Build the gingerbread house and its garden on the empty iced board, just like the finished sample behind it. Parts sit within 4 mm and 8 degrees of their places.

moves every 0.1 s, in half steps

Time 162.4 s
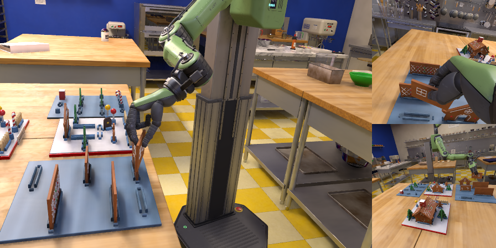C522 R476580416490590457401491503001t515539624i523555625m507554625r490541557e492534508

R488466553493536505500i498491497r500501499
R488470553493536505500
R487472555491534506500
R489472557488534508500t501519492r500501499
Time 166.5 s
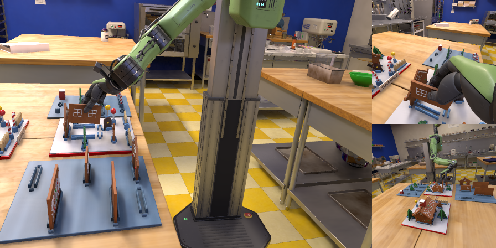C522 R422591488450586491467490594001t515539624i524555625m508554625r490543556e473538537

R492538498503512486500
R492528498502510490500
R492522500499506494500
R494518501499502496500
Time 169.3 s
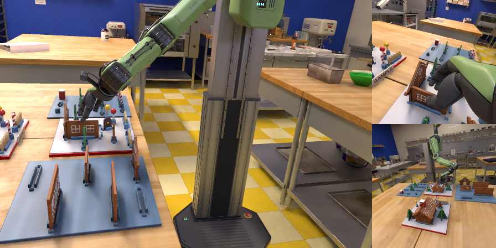C522 R420595487457590496471490595022t515528624i524565625m506565625r490541566e476537530

R510472467504474491500
R512478460504468489500
R513484456502466488500
R513490456502466488500
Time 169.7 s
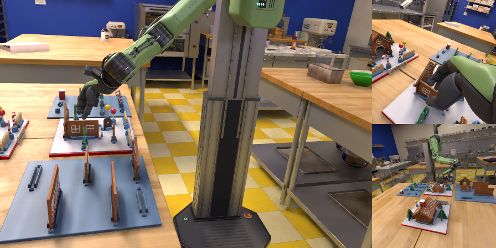C522 R423591479466593490450491586022t515528624i524565625m506565625r490541566e475536530

R515496456502466488500
R515500456500466490500
R515502456500466492500
R513502456502464492500
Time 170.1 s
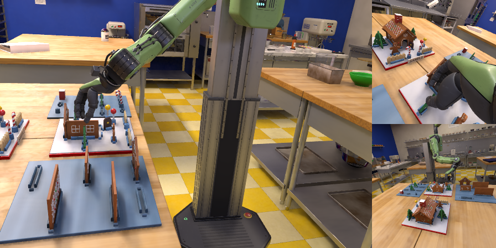C522 R426590469476596484429495571022t515528624i524565625m506565625r490541566e476536530

R513502456502464492500
R513504456502464492500
R515506454501464494500
R515506454499464496500
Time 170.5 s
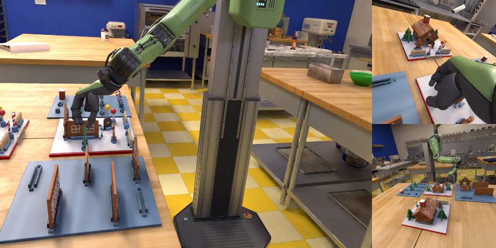C522 R429591459487597480413498549022t515528624i524565625m506565625r490541566e477536528

R515506456499466496500
R514504458500466498500
R513504456500464498500
R513506454500464500500
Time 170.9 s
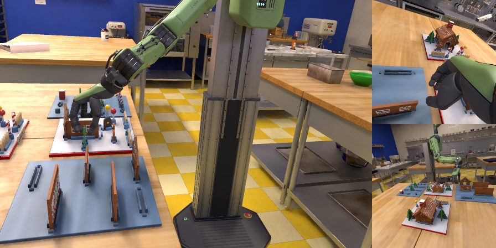C522 R432592450495597478403500524022t515528624i524565625m506565625r490541566e478537526

R515506454500464500500
R517506456500464502500
R515508456500464502500
R514510458499466504500
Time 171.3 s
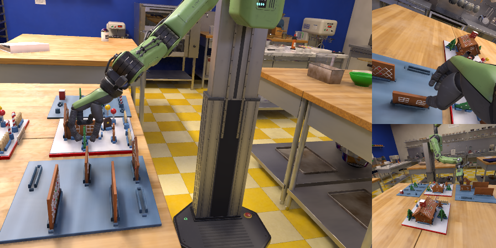C522 R436594440500598478400499497022t515528624i524565625m506565625r490541566e481536523

R514512462499468504500
R510510469499474504500
R508508479500484502500
R504504491498492502500
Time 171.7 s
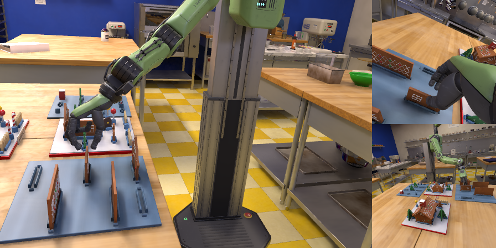C522 R438596434502598478402497478022t515528624i524565625m506565625r490541566e483536520

hold
hold
hold
R498506500504500499500
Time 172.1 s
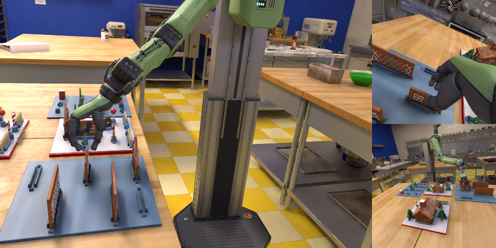C522 R438596433502597477403497477022t515528624i524565625m506565625r490541566e483536520

R498516500507500497500
R500528500503498496500
R500536500496498497500
R500532502494498497500
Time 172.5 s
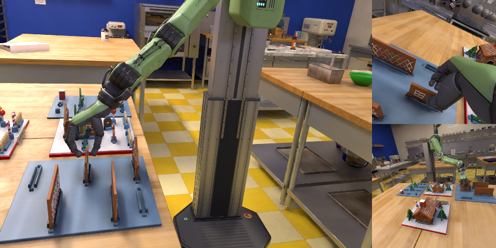C522 R438602433504598479403499476022t515528624i524565625m506565625r490541566e485535517

R500522502
R500512500
hold
R500500500500500500500
